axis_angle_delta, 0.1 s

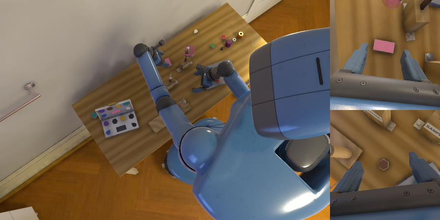R 352 -120 874, 38 33 -87, 65 -76 0, 94. L 587 -94 846, -19 -54 -82, -95 32 0, 68. Base. Camera 95 359 2089, 20 -19 -96, -67 -74 1

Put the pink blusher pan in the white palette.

right position: 0.0 0.0 0.0
left position: -0.2 -0.5 -0.6; rotation: 0.00 0.04 -1.00 0.5
base: 0.0 0.0 0.0
